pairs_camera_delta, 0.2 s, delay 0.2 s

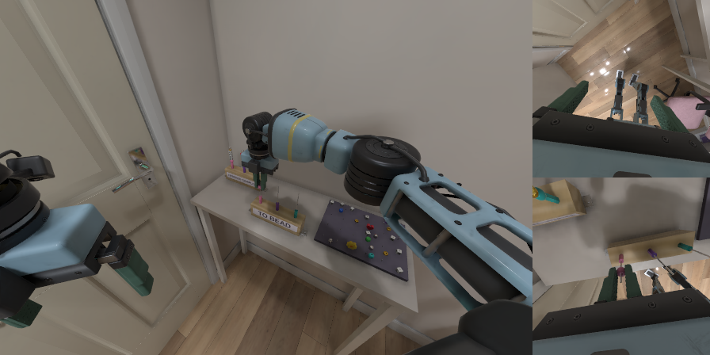R -21 26 617, 0 80 60, 88 28 -37, 14. L -210 141 209, 0 80 60, 97 -15 21, 110. Base. Camera 1335, 0 -80 -60

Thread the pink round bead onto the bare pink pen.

R: position x=+0 y=+9 z=+7 grip=-5
